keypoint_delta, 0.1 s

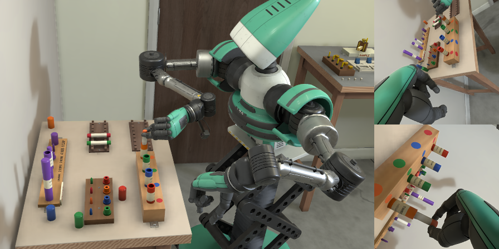R -65 703 1110, -96 26 6, -6 1 -100, 3, tips 16 33 124, 16 58 126, 6 44 67, -10 41 60, -21 40 54. L 103 656 714, -14 98 -11, 66 1 -75, 14, tips 15 -26 125, 15 -67 126, 6 -43 74, -10 -40 66, -22 -39 59. Base. Camera 843, 5 51 86, 100 -9 0

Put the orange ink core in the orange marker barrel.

R500528501500501495500501504t501506499i501495498m500500500r500500500l500500500 L500500500497500504503500497t499500500i500500500m500500501r500500500l500500500 B500500500
